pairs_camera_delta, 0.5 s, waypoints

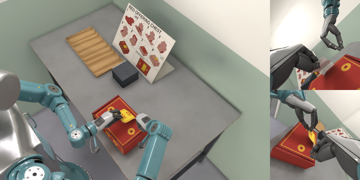R 30 178 1127, -4 49 87, -45 -79 42, 0, tips 15 41 124, 22 51 125, 4 49 125. L -76 131 1143, 56 -3 83, -50 78 36, 0, tips 15 -41 124, 21 -51 125, 4 -51 125. Base. Camera 1173, -1 -56 -83

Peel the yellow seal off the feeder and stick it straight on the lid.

R: position x=-1 y=+0 z=+0 grip=+1 thumb thumb_x=+1 thumb_y=+3 thumb_z=-1 index index_x=+0 index_y=-3 index_z=-1 middle middle_x=+0 middle_y=+0 middle_z=-1 | L: position x=-19 y=+22 z=+3 rotation rx=+0.8 ry=+1.1 rz=-0.7 thumb thumb_x=+1 thumb_y=-9 thumb_z=-3 index index_x=-1 index_y=+8 index_z=-3 middle middle_x=+0 middle_y=+5 middle_z=-3
